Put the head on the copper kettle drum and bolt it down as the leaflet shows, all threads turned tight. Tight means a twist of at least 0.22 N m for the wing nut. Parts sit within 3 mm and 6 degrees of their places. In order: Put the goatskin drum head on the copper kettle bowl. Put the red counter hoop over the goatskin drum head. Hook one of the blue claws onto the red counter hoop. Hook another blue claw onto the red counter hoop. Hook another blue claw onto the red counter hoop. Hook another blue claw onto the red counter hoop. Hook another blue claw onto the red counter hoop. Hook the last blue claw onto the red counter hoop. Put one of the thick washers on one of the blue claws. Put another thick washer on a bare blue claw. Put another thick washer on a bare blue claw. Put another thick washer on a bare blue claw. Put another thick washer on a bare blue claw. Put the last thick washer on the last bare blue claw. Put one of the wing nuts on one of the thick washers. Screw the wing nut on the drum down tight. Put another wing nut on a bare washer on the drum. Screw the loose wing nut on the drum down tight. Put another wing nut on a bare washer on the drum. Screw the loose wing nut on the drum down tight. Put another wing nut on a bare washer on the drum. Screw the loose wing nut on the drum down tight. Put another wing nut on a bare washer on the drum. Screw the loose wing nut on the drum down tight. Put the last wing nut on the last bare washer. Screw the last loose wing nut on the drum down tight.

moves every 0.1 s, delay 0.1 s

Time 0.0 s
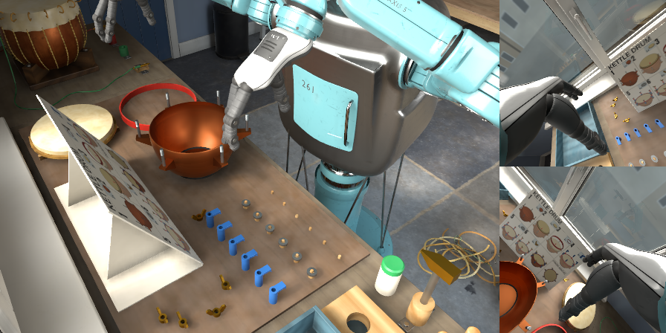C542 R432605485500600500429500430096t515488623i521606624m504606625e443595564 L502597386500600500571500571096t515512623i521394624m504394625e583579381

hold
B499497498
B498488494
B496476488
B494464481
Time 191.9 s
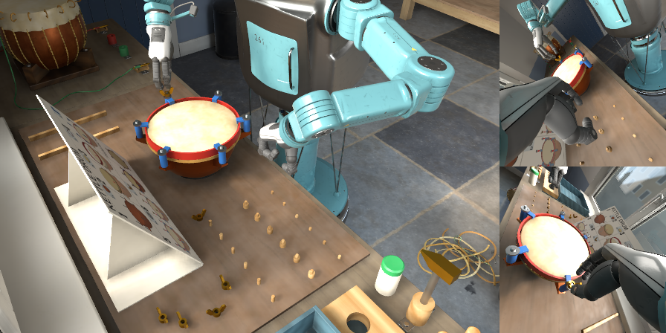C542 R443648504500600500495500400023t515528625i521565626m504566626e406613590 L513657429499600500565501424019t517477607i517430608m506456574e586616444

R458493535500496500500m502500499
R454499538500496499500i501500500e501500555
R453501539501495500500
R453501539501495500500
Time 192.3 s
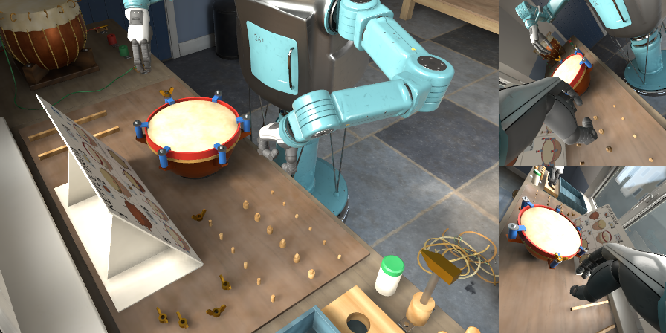C542 R427643518500600499500499400026t515526625i523568626m506567625e405612610 L513657429499600500565501424019t517477607i517430608m506456574e586616444

R455501539500495500500
R458501537500495500500
R462501533501496501500
R468501528501497501500
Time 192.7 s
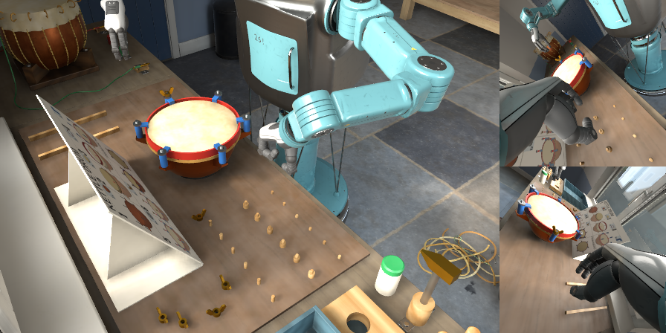C542 R409644535501600499508499400026t515526625i524567626m506567625e410613628 L513657429499600500565501424019t517477607i517430608m506456574e586616444

R473502524501498500500
R480502518500498500500
R486503513
R493502507
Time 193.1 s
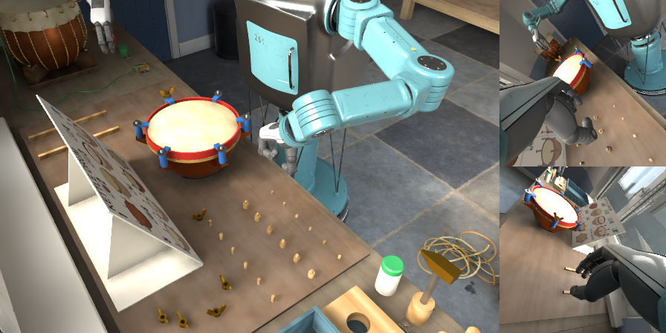C542 R397644546500600499511499401026t515526625i524567626m506567625e413613635 L513657429499600500565501424019t517477607i517430608m506456574e586616444

hold
R500500500
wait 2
B500503496
B500513485
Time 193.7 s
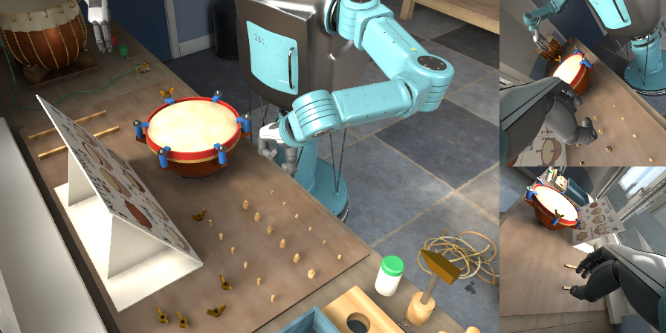C542 R395645548500600500512500401026t515526625i524567626m506567625e413614636 L513657429499600500565501424019t517477607i517430608m506456574e586616444

B500528470
B501542455
B502551445
B503556438
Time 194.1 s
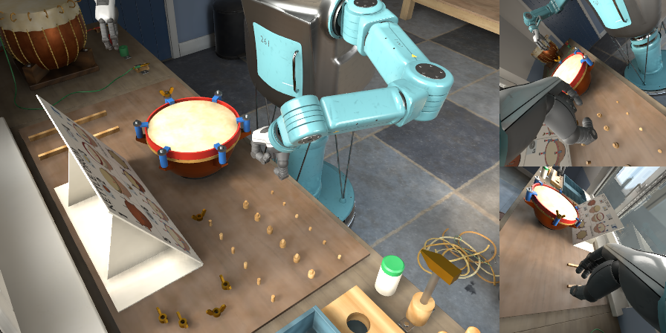C542 R401645552500600499503499400026t515526625i524567626m506567625e426614639 L508657424500600500558500419019t517477607i517430608m506456574e582615433

B503558437
B503555440
B502548447
B501538458
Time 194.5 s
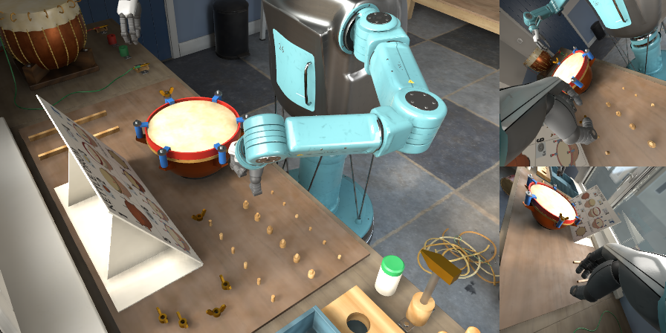C542 R415645560500600500484500401026t515526625i524567626m506567625e456614641 L496657414500600501542501409019t517477607i517430608m506456574e570616409

B501525472
B501510488
hold
hold
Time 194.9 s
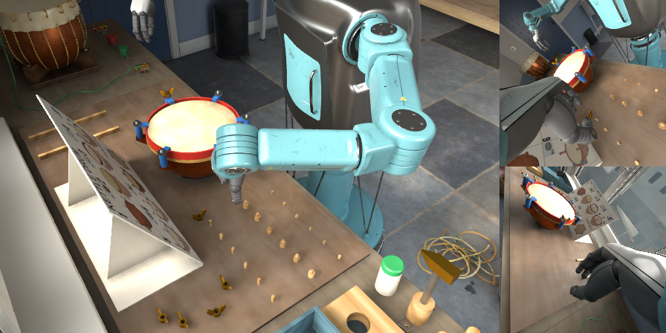C542 R422645563500600500475500403026t515526625i524567626m506567625e470614640 L489657410500600501533501406019t517477607i517430608m506456574e562616399

hold
hold
hold
hold
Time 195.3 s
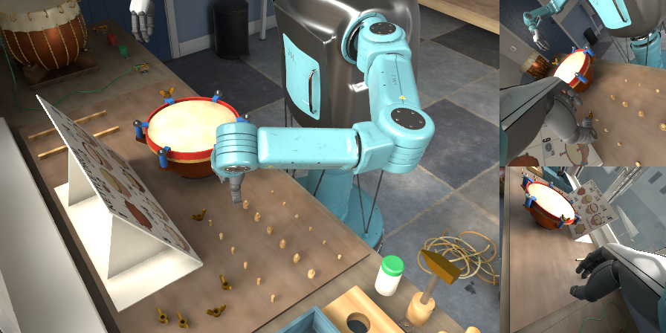C542 R421645563500600500475500403026t515526625i524567626m506567625e469614640 L489657411500600501533501406019t517477607i517430608m506456574e562616399

Li500499501
Lt500504507i500493509m499499509
Lt500516516i501480517m498488533
Lt500527517i504470515m499459548
Lt499527510i504475507m501446540
Lt499520501i506488500m502451519
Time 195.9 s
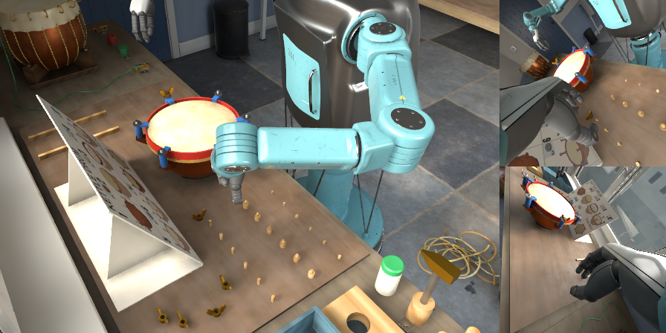C542 R421645563500600500475500403026t515526625i524567626m506567625e469614640 L489657411500600501533501406049t518491623i518409625m505446607e562616399

Lt498511498i504495499m502471503
Li503497499m501487499
hold
Lm500498500
